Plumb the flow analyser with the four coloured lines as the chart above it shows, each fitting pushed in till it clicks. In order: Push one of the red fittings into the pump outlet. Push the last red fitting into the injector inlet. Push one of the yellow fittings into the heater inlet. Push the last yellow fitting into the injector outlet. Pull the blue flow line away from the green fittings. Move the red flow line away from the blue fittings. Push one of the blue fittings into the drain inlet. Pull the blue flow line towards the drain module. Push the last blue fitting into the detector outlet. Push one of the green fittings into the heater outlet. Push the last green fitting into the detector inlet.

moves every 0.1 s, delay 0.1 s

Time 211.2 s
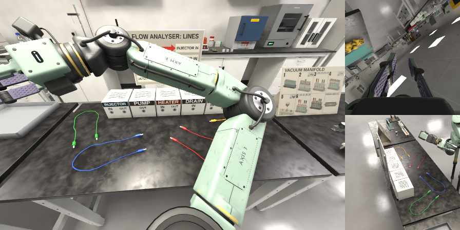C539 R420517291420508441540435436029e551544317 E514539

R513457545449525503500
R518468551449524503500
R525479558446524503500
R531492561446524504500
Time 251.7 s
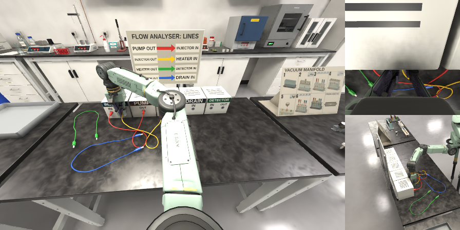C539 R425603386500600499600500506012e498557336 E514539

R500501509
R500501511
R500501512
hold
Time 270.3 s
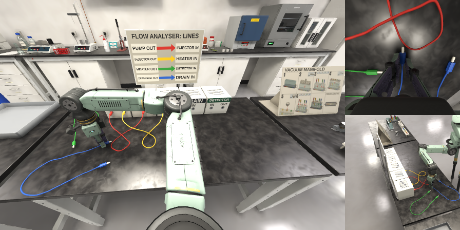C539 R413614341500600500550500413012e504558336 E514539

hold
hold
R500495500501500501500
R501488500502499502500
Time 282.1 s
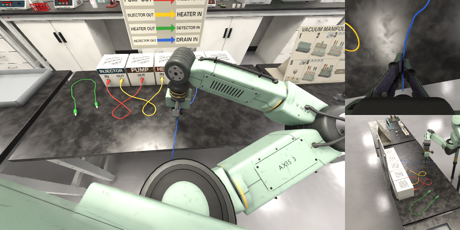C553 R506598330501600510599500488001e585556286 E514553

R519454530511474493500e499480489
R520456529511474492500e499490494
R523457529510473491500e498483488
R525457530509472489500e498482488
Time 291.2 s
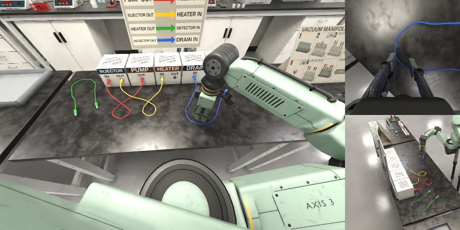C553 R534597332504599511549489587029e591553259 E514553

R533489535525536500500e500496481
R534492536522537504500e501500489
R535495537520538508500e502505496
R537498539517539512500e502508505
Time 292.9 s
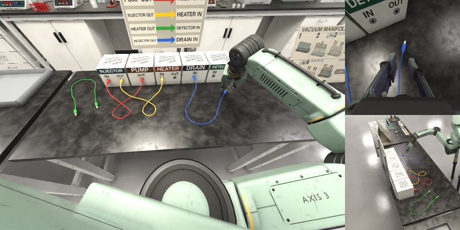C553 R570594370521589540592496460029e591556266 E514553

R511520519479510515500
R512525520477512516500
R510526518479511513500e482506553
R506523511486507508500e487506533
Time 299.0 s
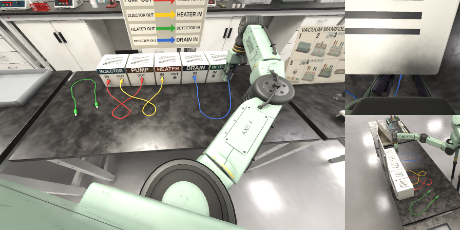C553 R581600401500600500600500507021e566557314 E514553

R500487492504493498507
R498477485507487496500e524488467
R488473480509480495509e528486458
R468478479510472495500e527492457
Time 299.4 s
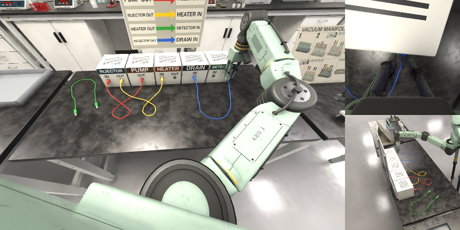C553 R580593397504600508598494521030e572555307 E514553

R450488481510467496500e521497466
R440494483509465496500
R435497483508464495500
R434498483508464494500e507505489
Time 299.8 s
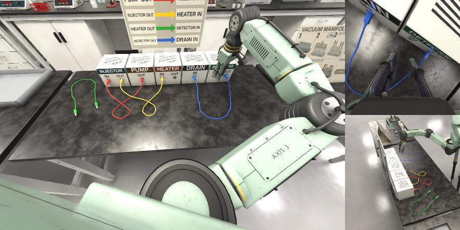C553 R560588389505597524577481561030e581553292 E514553

R434498484508465493500e504502493
R434498484508465491500e502501497
R436498484508466491500e499503504
R436499484508466490500e495499509
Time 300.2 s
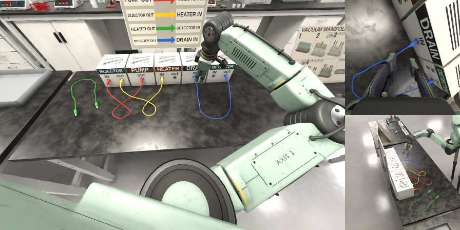C553 R529587381501592539530463588030e583554289 E514553

R434499484507466489500e492496514
R434500483506467489500e489496519
R436501484506467489500e486495522
R437502483505467488500e482492525
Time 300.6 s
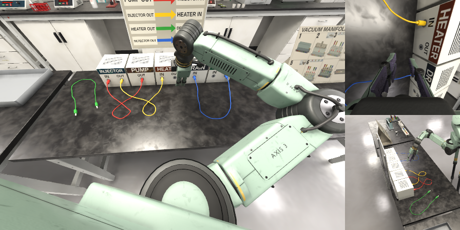C553 R505587375496589546486454588030e580552294 E514553

R437503483504468488500e478492529
R435503483504468488500e474490531
R435504484504468489500e470490532
R436504483504468489500e467491532
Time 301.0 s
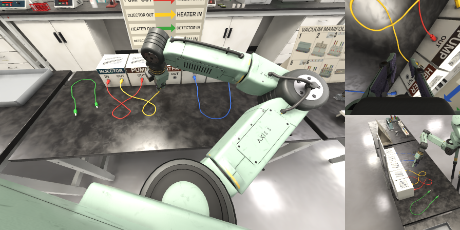C553 R479588368490587549441455567030e571548305 E514553

R436506483503467489500e463493532
R436506483503467489500e460494531
R436506483503467490500e457496530
R438506483503468492500e457499527
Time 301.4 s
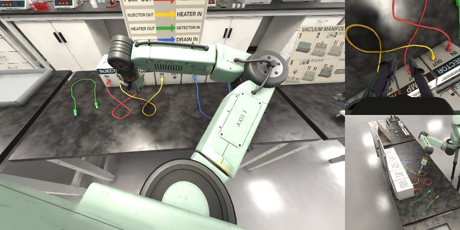C553 R452590361482587546411466529030e555544319 E514553

R436507482504467492500e454501526
R437507483505468492500e452502523
R439507484505468493500e453502519
R443506485505470494500e456503515
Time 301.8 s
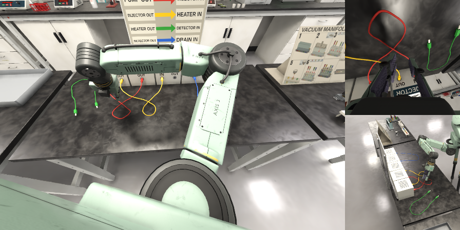C553 R425593354473587540404478483030e535544330 E514553

R451505487505475496500e462504511
R465504491504482497500
R480502495502489499500
hold
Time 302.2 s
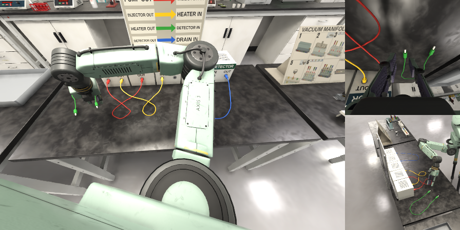C553 R406595348466587535414487450030e517545335 E514553

R499500500
hold
hold
R497502504497500497500
R494506509493500493500
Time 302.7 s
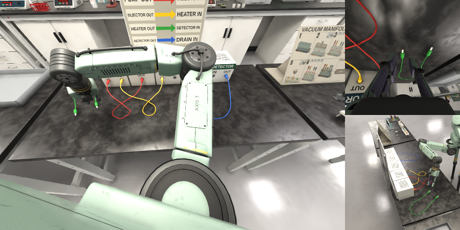C553 R406595348465587535415486450030e517546336 E514553

R487512516487499486500
R483516521482499481500
R480519522480499479500
R483521519482499482500
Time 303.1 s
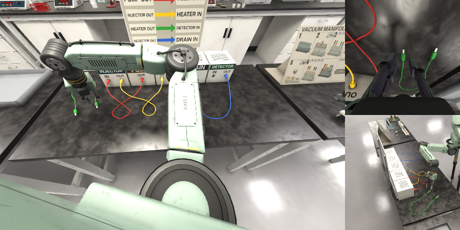C553 R401599354482597518413493451030e502548338 E514553

R489521512488499488500e455514497
R495518506e480509499
R499511502500500499500e496503500
R501506501501500500469
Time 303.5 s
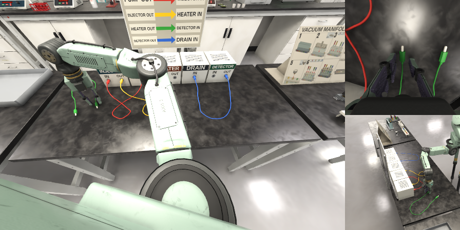C553 R396608360500600499413499450030e484555337 E514553

R500503500
R500501500
hold
hold
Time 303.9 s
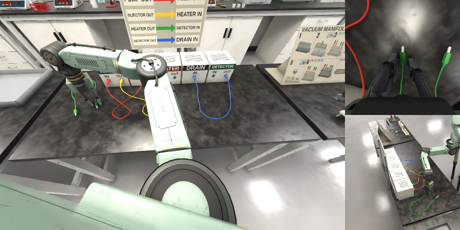C553 R396610360500600500413500450019e484555337 E514553

hold
hold
hold
hold
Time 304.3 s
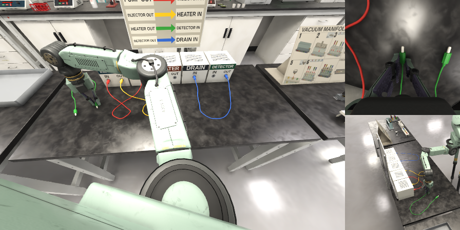C553 R396610360500600500413500450012e484555337 E514553

hold
R500495500501501500500
R500488499501503501500
R501476498503506503500
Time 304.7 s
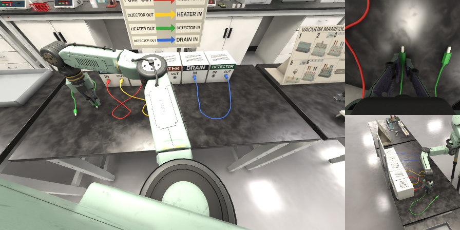C553 R396609360500600501413500450012e484554337 E514553

R505466497504510505500
R517461496506520507500e531473497
R530463494507530508500e545477498
R540469494507536510500e554486499
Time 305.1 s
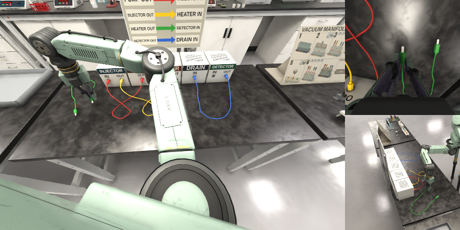C553 R401594358492599510404496471012e496545336 E514553

R546475495506540511500e557496499
R548479496505540512500e557500496
R549480496504540514500e556498491
R550480496503540515500e556493485
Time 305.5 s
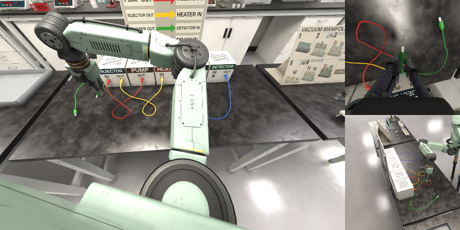C553 R417585356486596523403481518012e514544335 E514553

R548482497502539515500
R548485499500539516500
R549488502498539517500
R549492505496539517500e546502476
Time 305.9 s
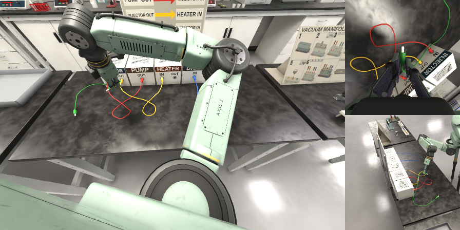C553 R440577355480591538441458569012e543542326 E514553

R548495507494539516500e542503475
R548499510493539515500e538506476
R548503513492538514500e534509478
R548507515490539513500e530509479
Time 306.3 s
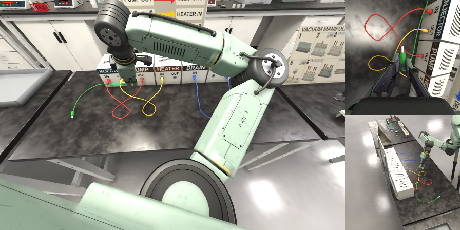C553 R458575358481589541490456590012e556543318 E514553

R546510517489539512500e523508482
R546514520488540510500e518505484
R546517522488540508500e514505488
R546518523488540507500e510503490
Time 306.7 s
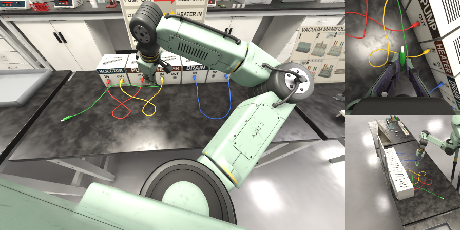C553 R478579365487592536548474584012e566547310 E514553

R545519523489541506500e508502492
R541519524489539504500e502501498
R537521527488537503500e496502506
R525522528487530502500e488503515
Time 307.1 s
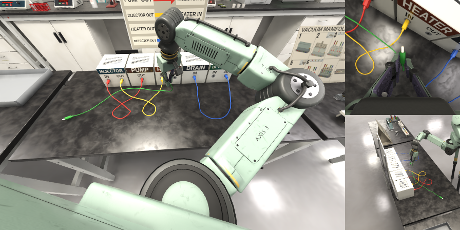C553 R497587374496597524589492545012e569548307 E514553

R513522527488521500500e481499520
R504520524489514500500e478499521
R500516520491510500500
R499511514494506500500
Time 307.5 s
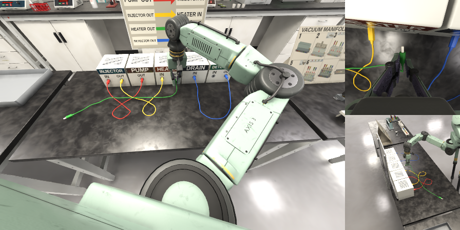C553 R504596386500600506599499513012e563549314 E514553

R498506509497503500500
R499503504
hold
R500500500500500500500
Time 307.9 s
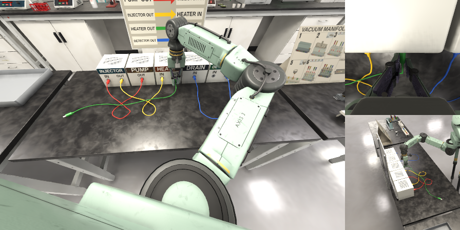C553 R504599390500600500600500507012e558551319 E514553

hold
hold
hold
hold
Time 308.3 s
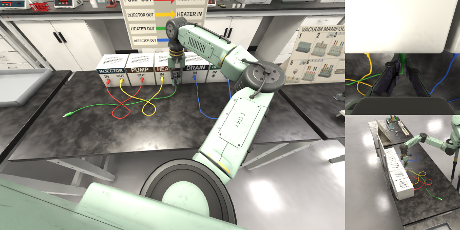C553 R504599390500600500600500507012e558551319 E514553

hold
R500500501
R500499503
R500500505
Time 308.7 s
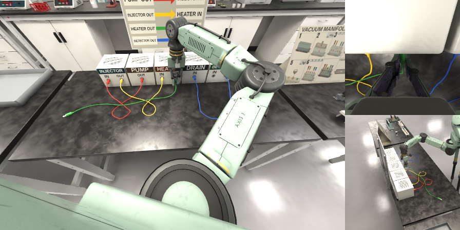C553 R504599390500600500600500507012e558551319 E514553

R499500505
R499500505
R500500506
R500500506
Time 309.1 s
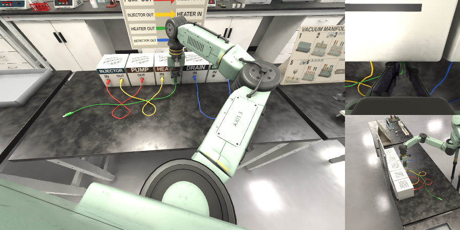C553 R503599392500600500600500507012e557551320 E514553

R499500506
R500501506
R500501507
R500501507
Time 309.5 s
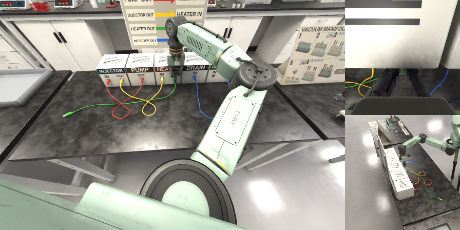C553 R503599394500600499600500507012e555551322 E514553

R500501509
R500501510
R500501511
hold
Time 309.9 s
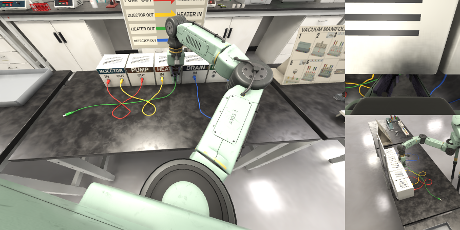C553 R503599396500600498600500507012e553552323 E514553

R500501507502501500500
R500501505
R500501503
R500501500
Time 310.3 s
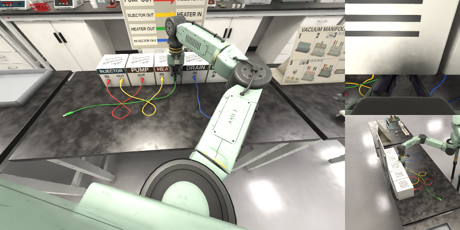C553 R503599396500600498600500507012e553552323 E514553

R501501499
hold
R500500499
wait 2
R500500499499500500510
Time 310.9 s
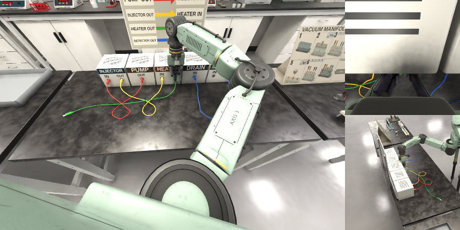C553 R503599396500600500600500506012e554552322 E514553

R500500499499500500509e499495499
Re500497499
hold
R500499499501500500500
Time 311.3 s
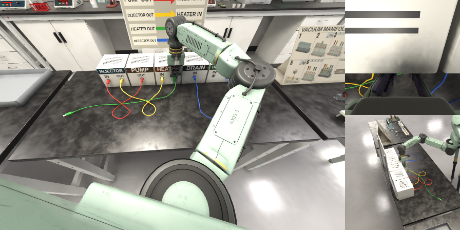C553 R503599395500600499600500506021e554551322 E514553

R500495497502499500500
R500488492504496500507
R498479486508493500500
R490474480511488500509
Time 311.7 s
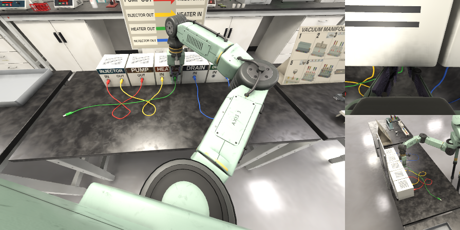C553 R503597394500600502600500509021e556550320 E514553

R472478476512482502500e514489483
R454486474512476503500e507494491
R443493473513474503500e501500499
R439496474513473502500e496503505
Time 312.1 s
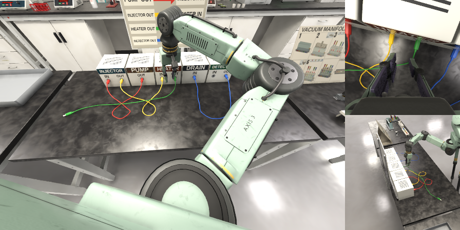C553 R493588385495598519595498533030e562546314 E514553

R440497476513474501500e491502509
R439497476513474500500e486500512
R440499475512475499500e480498515
R439500475511475498500e476497517
